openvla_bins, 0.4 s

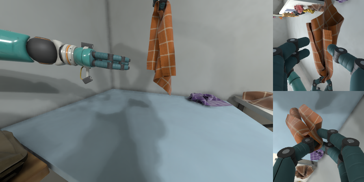R 83 -291 309, -2 84 54, -21 -53 82, 0, tips 0 -5 146, 12 5 147, -12 2 147. L -41 -94 310, 98 10 18, -15 -31 94, 31, tips 0 24 145, 12 -23 147, -12 -23 146. Base. Head -5 15. Camera 187, 0 -97 -26

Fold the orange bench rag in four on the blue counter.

128 128 128 128 133 131 0 128 128 128 128 128 128 128 128 128 134 129 132 121 126 113 62 128 128 128 128 128 128 128 128 128 128 128 128 128 128
